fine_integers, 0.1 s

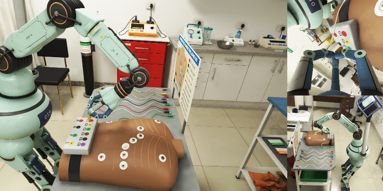R 360 -206 171, -77 -14 -62, 45 -82 -37, 0, tips 0 -9 133, 7 3 131, -6 5 133. Base. Camera 538 -828 631, 5 86 -50, 100 -2 6
35952,-20590,17083,-25617,-8943,12992,0,0,-884,13273,659,269,13067,-599,509,13324,0,0,0

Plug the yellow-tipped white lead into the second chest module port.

36084,-20474,16768,-25560,-8967,12961,0,0,-304,12939,154,52,12739,198,-103,12701,-12,17,-1
